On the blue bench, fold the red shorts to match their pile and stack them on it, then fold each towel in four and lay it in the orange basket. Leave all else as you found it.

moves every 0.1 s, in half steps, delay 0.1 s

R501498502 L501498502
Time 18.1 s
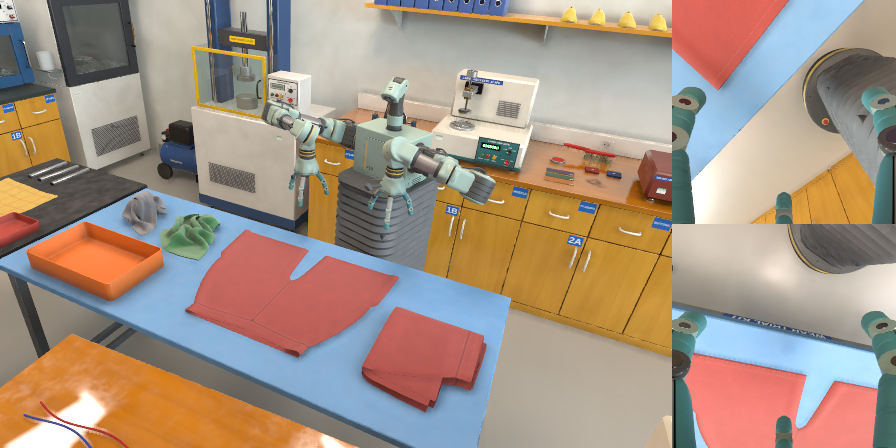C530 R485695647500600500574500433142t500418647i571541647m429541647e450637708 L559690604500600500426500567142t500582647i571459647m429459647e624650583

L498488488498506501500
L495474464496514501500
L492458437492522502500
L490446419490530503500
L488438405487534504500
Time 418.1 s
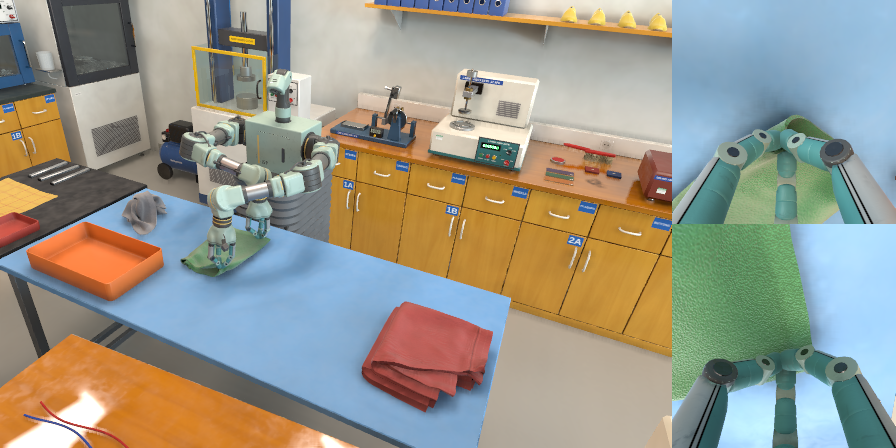C530 R444727621500600500592500540000t500493644i508499643m499503644e382654652 L419723567491599493435489425000t500503646i503493648m487496642e487657602

R485450511t500500503i499505504m500498502 L484458516499500498500
R490466509m498499502 L489472512
Rt500501502i498504503
Rt500505499i495501500m500498499
Rt500504498i496500498m503496497
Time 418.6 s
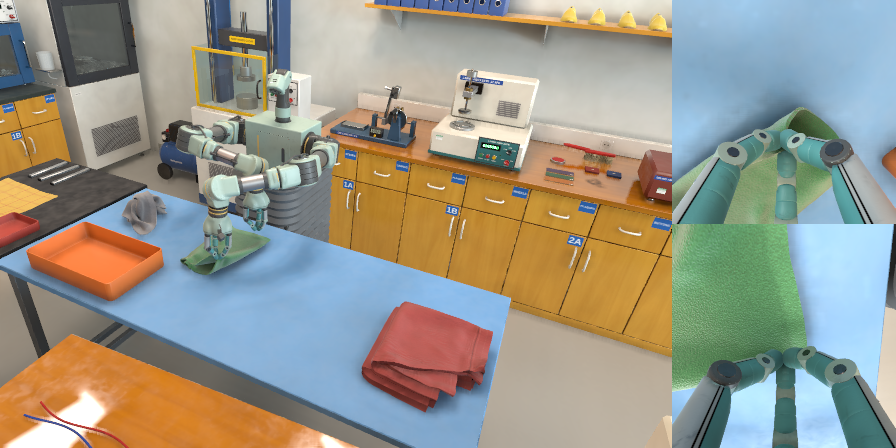C530 R441719622501600500592500540000t500491648i509503647m496504648e379649654 L416717569493599493435490425000t500503646i503493648m487496642e484652603

Rt500504498i495499498m505496497
R499498503t500502498i497500498m502497498
R498498501t500498499i500502499m497500499
R498500501500502500500t500494499i504504499m492503499
R497500499t500496500i502503500m494502500
R500502500t500493500i506505500m492504500
R499502498498502501500
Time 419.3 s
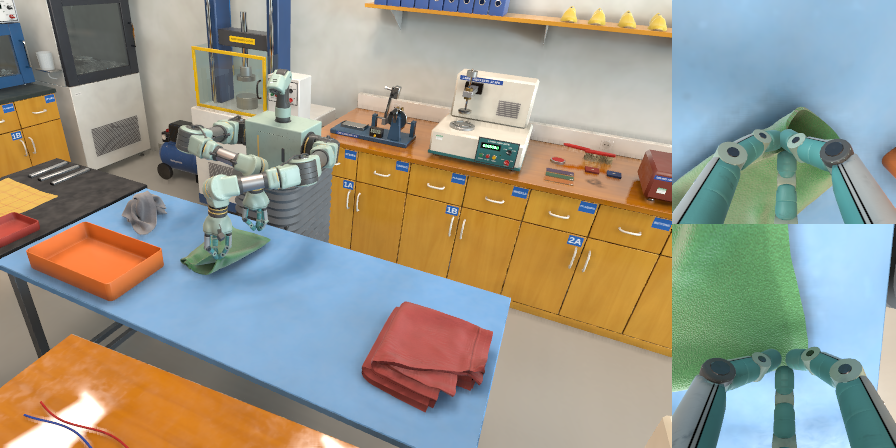C530 R441720622500600500592499540008t500487646i510506646m490506646e379649654 L416717569493599493435490425000t500503646i503493648m487496642e484652603

Rt500493500i507504500m493504500
R497502499
R498502501500502500500t500494500i506503501m494503500
R497504499t500495500i505503501m495502500
R497506499t500494500i505503500m494503500
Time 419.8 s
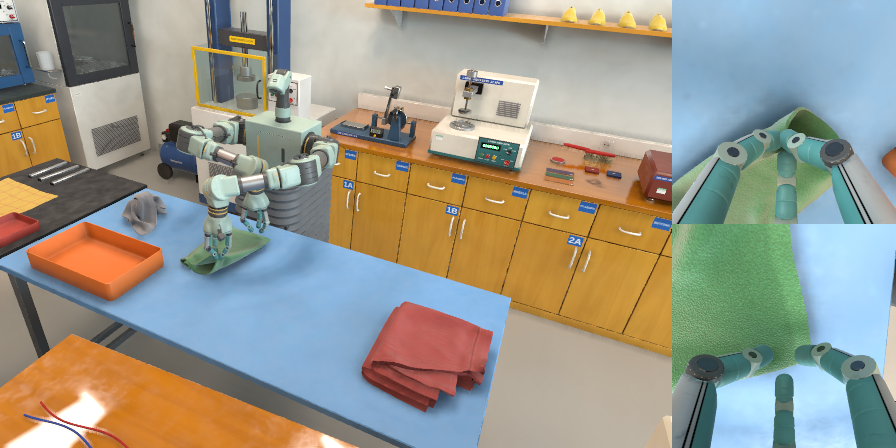C530 R441720621500600500592500539026t500479647i518510646m482511646e380649653 L416717569493599493435490425000t500503646i503493648m487496642e484652603

R497506499500502500500t500495500i504503500
R497506499t500494500i505503500m495503500
R498506501
R498510501
R498516501
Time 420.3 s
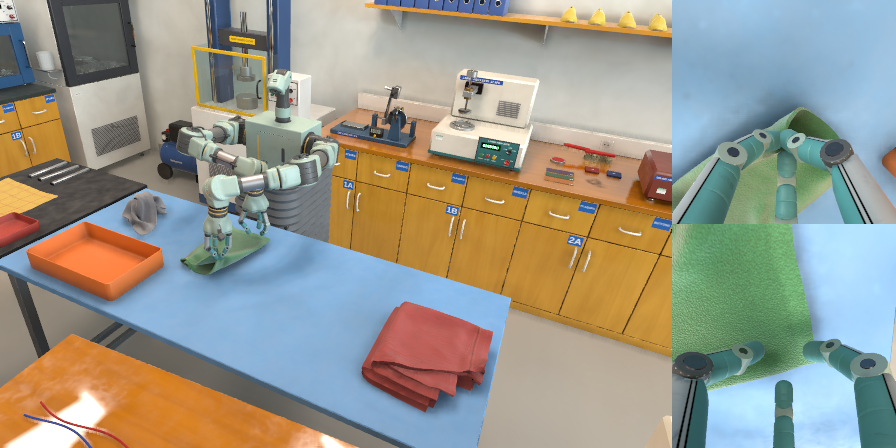C530 R441722621500600500593500538042t500471647i525515647m475514646e380650653 L416717569493599493435490425000t500503646i503493648m487496642e484652603

R497522499
R497528499
R498534501500502500500
R498532501
R498524501
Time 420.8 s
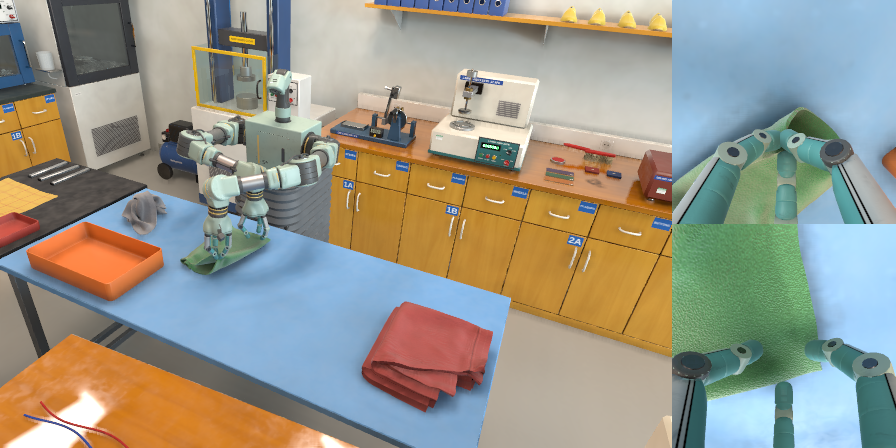C530 R441727620500600500593500538044t500470647i526515647m474515647e380654653 L416717569493599493435490425000t500503646i503493648m487496642e484652603

hold
hold
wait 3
R499500504
R499502504
R499504504
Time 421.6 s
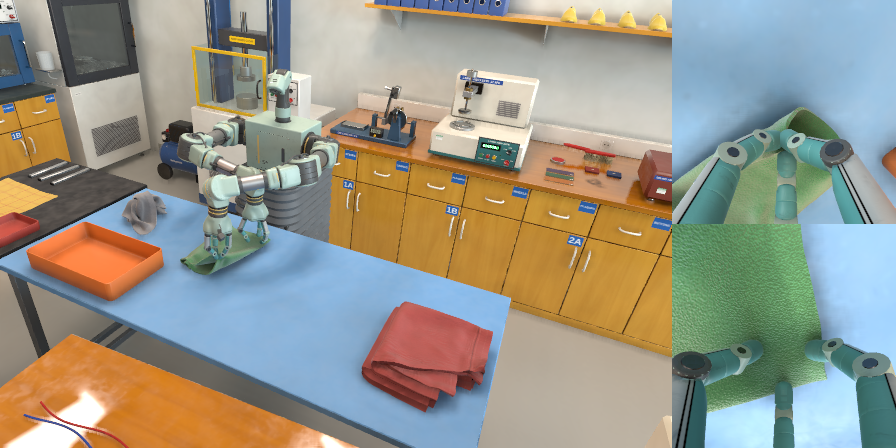C530 R440730620500600500593500537044t500470647i526515647m474515646e380656652 L416717569493599493435490425000t500503646i503493648m487496642e484652603

R499504503
R501506502
Ri501500500
hold
hold
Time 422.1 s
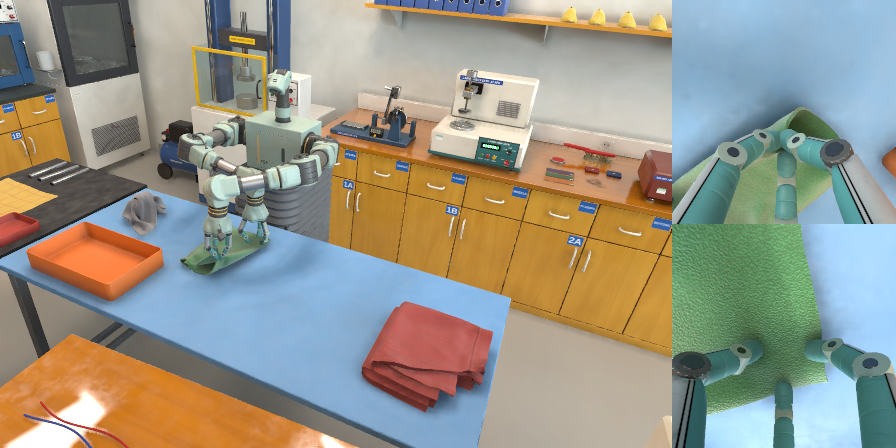C530 R441731620500600500593500537044t500470647i526515646m474515646e380657652 L416717569493599493435490425000t500503646i503493648m487496642e484652603

hold
R499502503m499501500
hold
R499504503
Ri501501501m499501501
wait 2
Rt500505500i496498500m504498500
R498502501
R497502499m504497500
Rt500505500i496498500m504498500
R497504499t500505500i497498500m504498500
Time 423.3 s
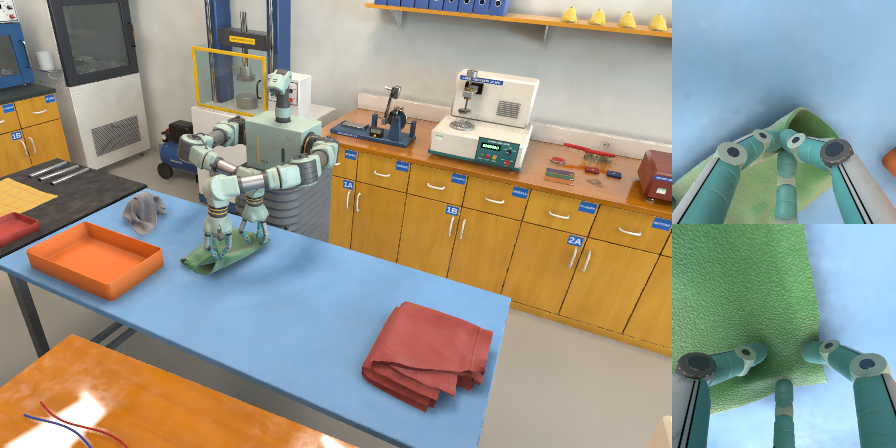C530 R440731620500600500593500537036t500474646i523513646m478513646e380657652 L416717569493599493435490425000t500503646i503493648m487496642e484652603

R497504499i497498500m504498500
R497504497t500505500i497498500m504497500
Rt500505500m504497500
R497504497t500505500i497498501m504497500
Rt500505500i497498501m504497500
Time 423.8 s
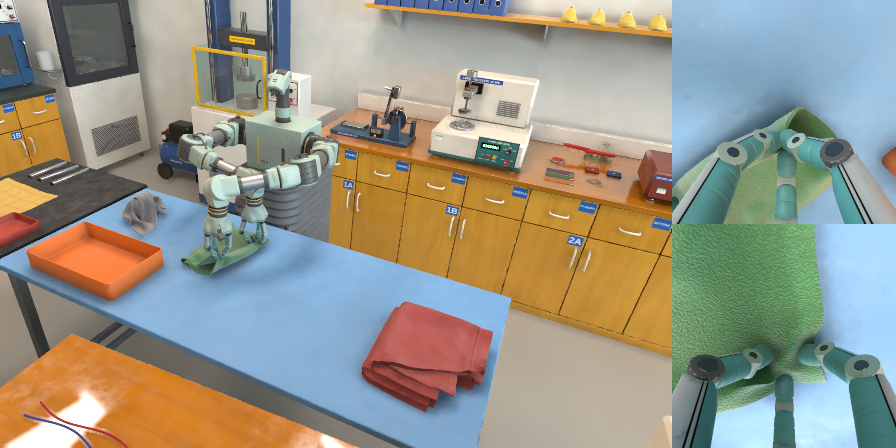C530 R440731619500600500593500537025t500481647i519511646m483510647e380657652 L416717569493599493435490425000t500503646i503493648m487496642e484652603

R497504499t500505500i497498500m504497500
R497504499t500505500i496497500m504497500
R497504497t500505500i496497500m505497500
Rt500506500i496497500m505497500
Rt500506500i495497500m506496499
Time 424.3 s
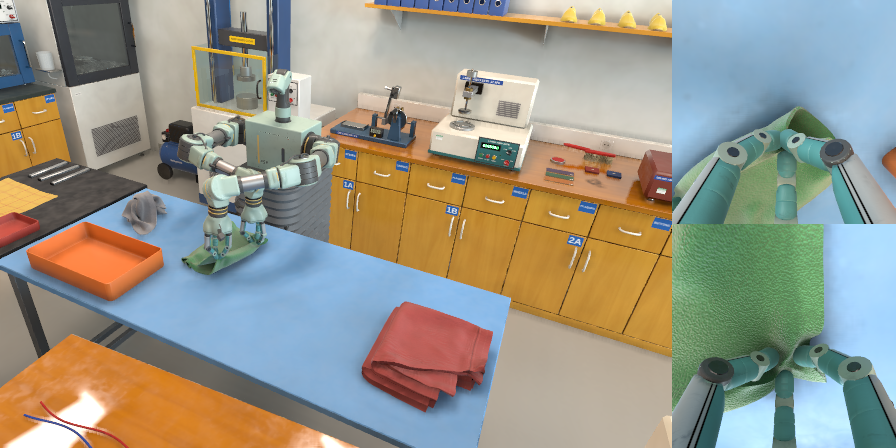C530 R440731618500600500593500537015t500487647i515509647m487508648e380657652 L416717569493599493435490425000t500503646i503493648m487496642e484652603

Rt500502500m506495499
R498506501t500509496i490494495m511492494
Rt500522487i475485483m527483481
Rt500532478i463479468m538477465
Rt500533476i463478465m539476461
hold
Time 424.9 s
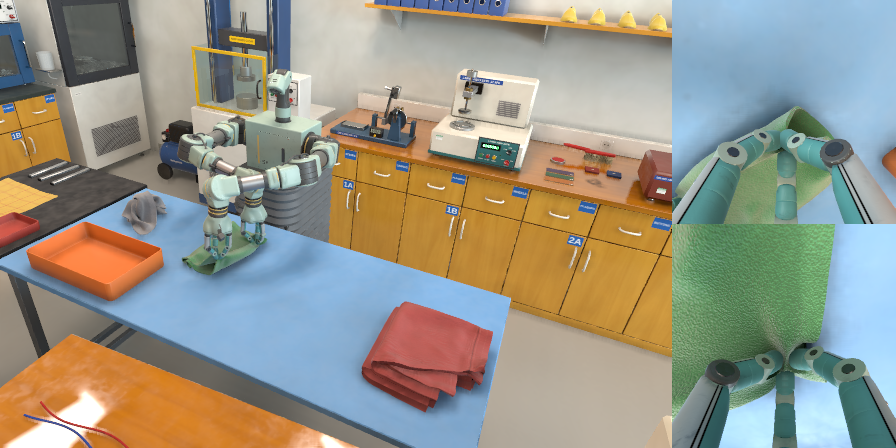C530 R440731617500600500593500537006t500492646i511507646m491507647e380657652 L416717569493599493435490425000t500503646i503493648m487496642e484652603

Rt500531477i465479467
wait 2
R498490507 L494486506499500503500
R498474507 L488476508
R497458509 L481466513497500505500
R495448510 L478462516
R493442511 L475458519497500503500
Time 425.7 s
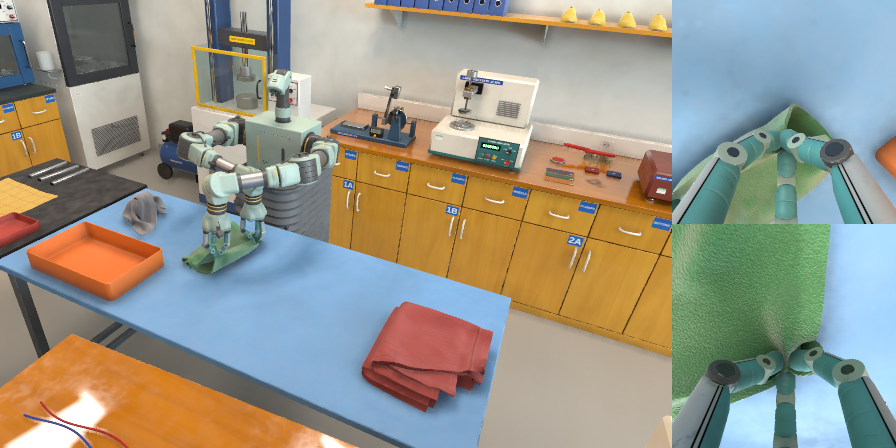C530 R439728618500600500593500537005t500492646i510507645m492507647e380655652 L414714570491599492435488425000t500503646i503493648m487496642e484651603

R492440513 L471456522497502503500
R488438514 L470456523497502503500
R484436516 L468454525497500503500
R477436520501498502500 L468452525497500503500
R471436522 L466452526495500504500
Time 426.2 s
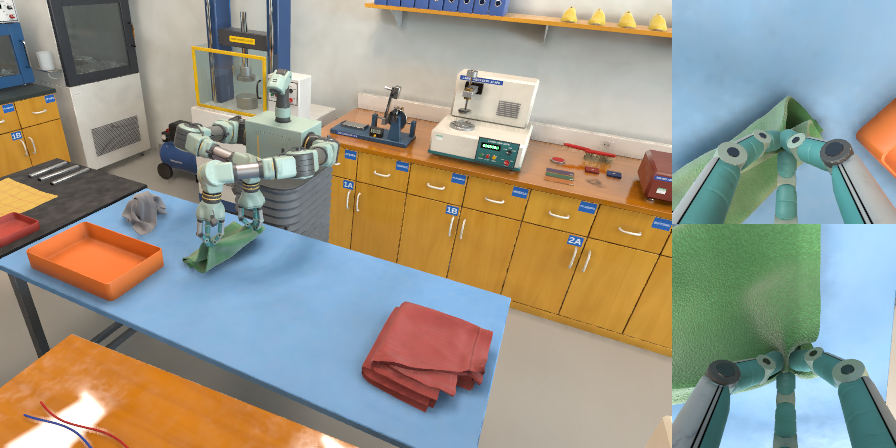C530 R437716620500600500593500537005t500492646i510507645m492507647e378647655 L409706573489599490435486426000t500503646i503493648m487496642e481647605

R466436526 L465452528
R463434529500500500500 L465452528495500504500
R459436530 L463450529495500504500
R459436530 L463450529495500504500
R457436531 L461450529495500504500
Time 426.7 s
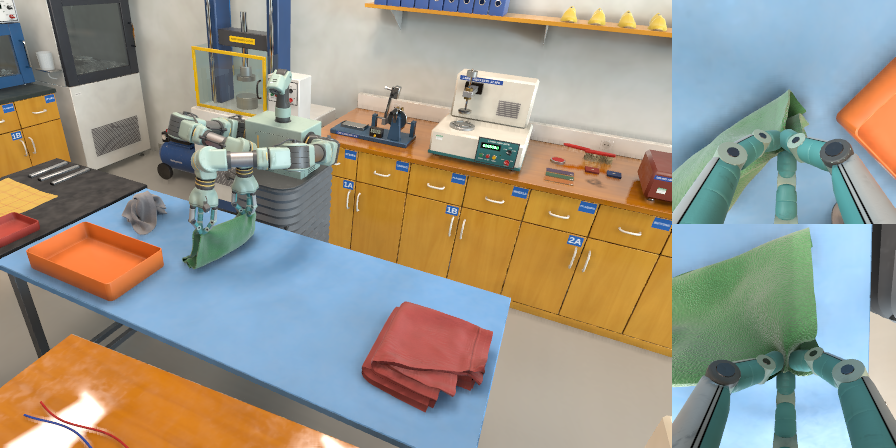C530 R431704624499600500593501537005t500492646i510507645m492507647e372639659 L402697578487598487435482426000t500503646i503493648m487496642e477642608

R457436531 L461450529496500506500
R456438531 L461450529496500506500
R456440533 L461450529496500506500
R454442534 L461452529496500506500
R454444534 L461452529494500506500
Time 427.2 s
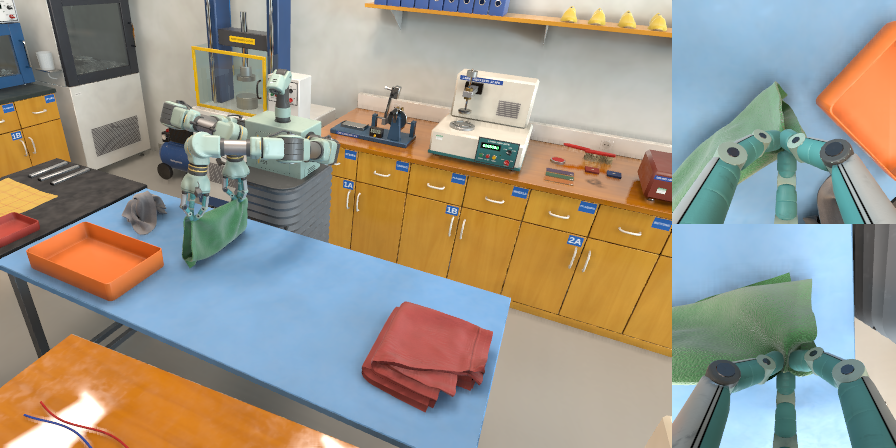C530 R422693630500600500593500537005t500492646i510507645m492507647e364631667 L394688583484597485436478427000t500503646i503493648m487496642e472636611

R454444534 L461452529
R454444534 L463452529493500504500
R456444533 L465452528495500504500
R457446531 L465452528496500506500
R459446530 L467454528496500506500
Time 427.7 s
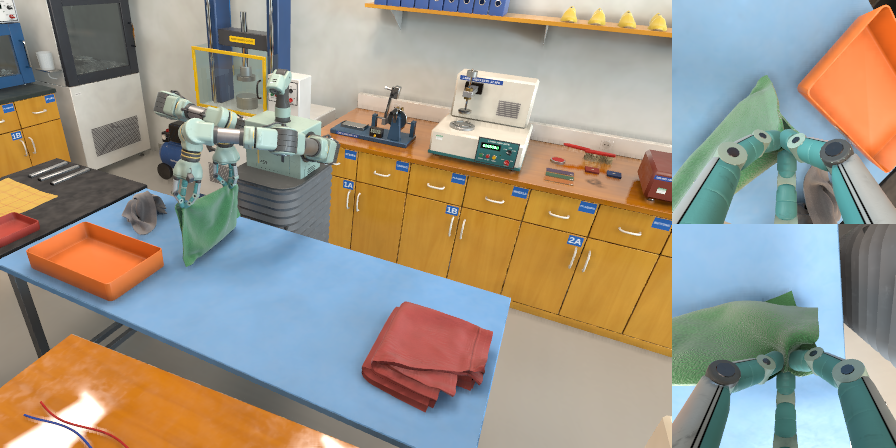C530 R413682636500600500593500537005t500492646i510507645m492507647e356625675 L387679588481596481436473428000t500503646i503493648m487496642e467632615

R461448529 L468454525496500506500
R463450529 L470456524496500506500
R465450528 L472458524496500506500
R468452525 L474460523
R470454524 L476460523495500504500
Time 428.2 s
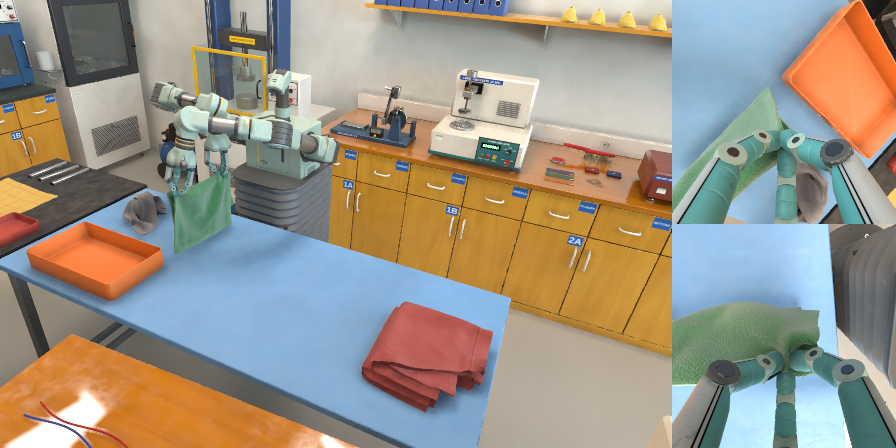C530 R405673641500600500593500537005t500492646i510507645m492507647e351619684 L380671593477595479437469429000t500503646i503493648m487496642e462628620

R474458523 L477462520
R475462521 L481466519495500504500
R484472516 L487476513
hold
R499492504
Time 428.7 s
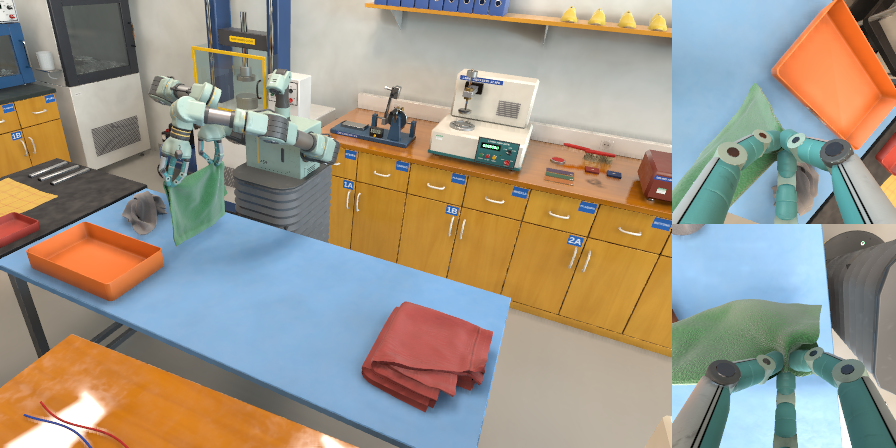C530 R400666645500600500593500537005t500492646i510507645m492507647e348615691 L376665596476594476438466429000t500503646i503493648m487496642e458624624

L503496501
hold
hold
hold
hold
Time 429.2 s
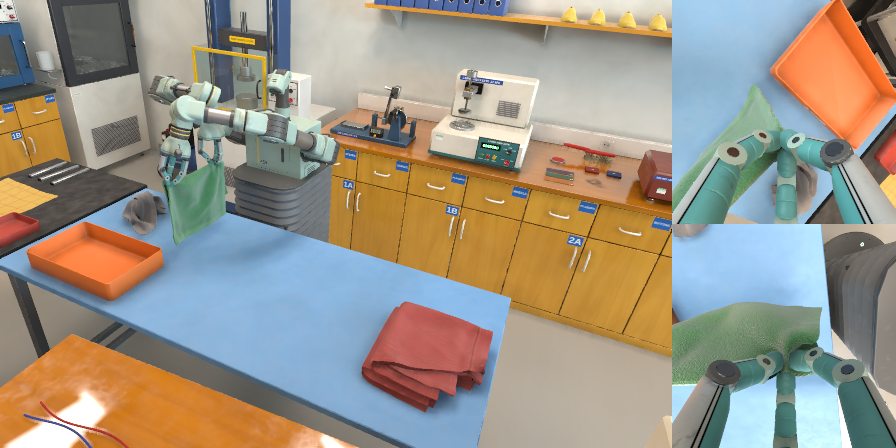C530 R400666645500600500593500537005t500492646i510507645m492507647e348615691 L375665596475594476438466429000t500503646i503493648m487496642e458624625

L507498502
R504498501
L509498501
hold
hold
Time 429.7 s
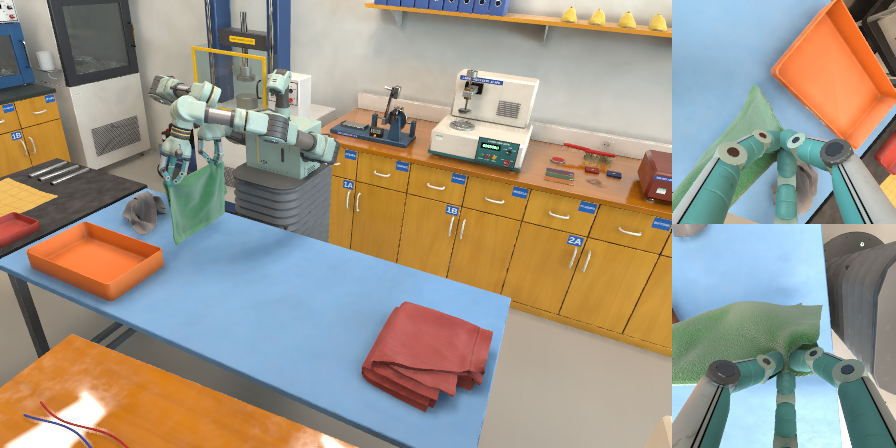C530 R400666645500600500593500537005t500492646i510507645m492507647e348615691 L376665596475594476438466429000t500503646i503493648m487496642e458624624

L503498501
hold
hold
hold
hold
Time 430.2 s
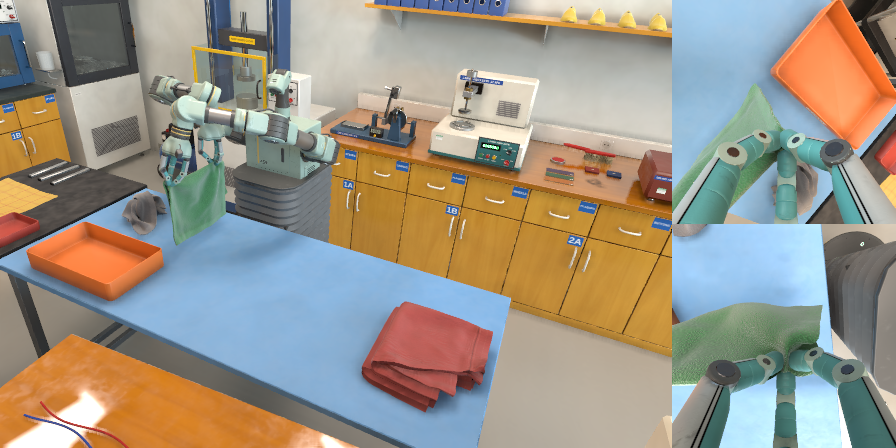C530 R400666645500600500593500537005t500492646i510507645m492507647e348615691 L376665596475594476438466429000t500503646i503493648m487496642e458624624

hold
hold
hold
hold
hold
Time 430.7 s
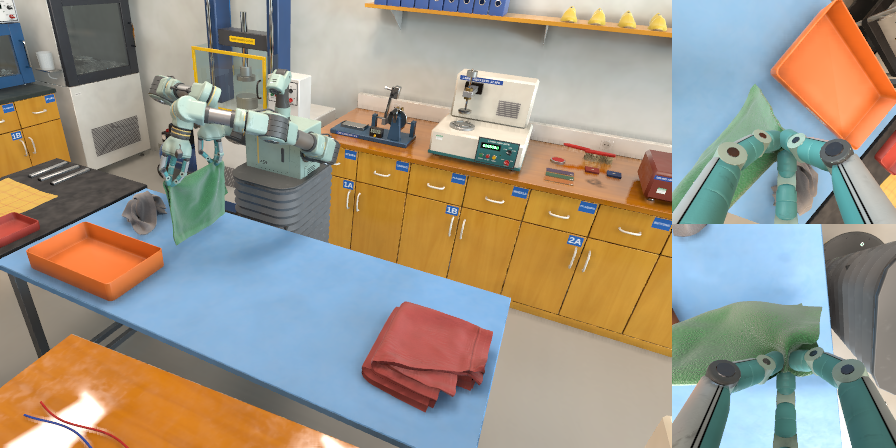C530 R400666645500600500593500537005t500492646i510507645m492507647e348615691 L376665596475594476438466429000t500503646i503493648m487496642e458624624

hold
hold
hold
hold
hold
hold
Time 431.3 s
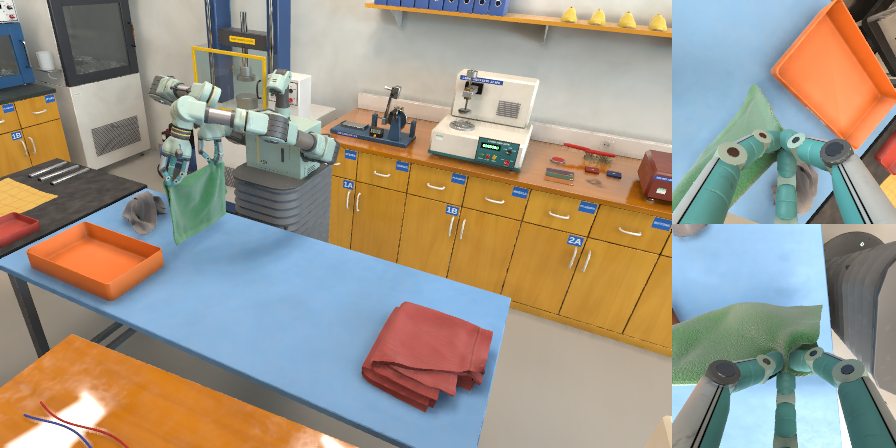C530 R400666645500600500593500537005t500492646i510507645m492507647e348615691 L376665596475594476438466429000t500503646i503493648m487496642e458624624

hold
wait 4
R494500508 L494502506503500501500
R485506513 L484508509
R474510517 L473514515503500503500
R468514519 L466516518503500503500
